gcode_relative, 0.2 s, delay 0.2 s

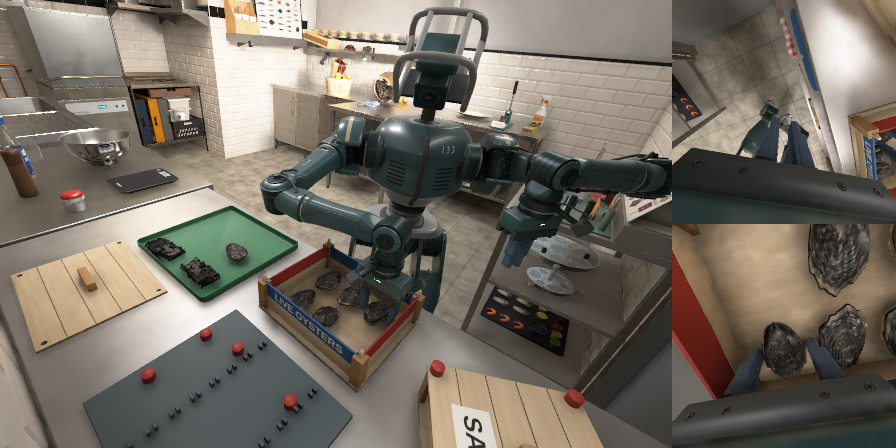R 469 -70 31, 0 1 -100, -53 -85 -1, 62. L 379 203 166, 0 0 -100, 43 -90 0, 14. Base. Camera 974 -116 543, -85 -11 -51, -17 98 8

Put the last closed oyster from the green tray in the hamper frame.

T1 G91 G1 X-4.4 Y-14.4 Z28.7 A0.0 B0.0 C2.5 S61.8
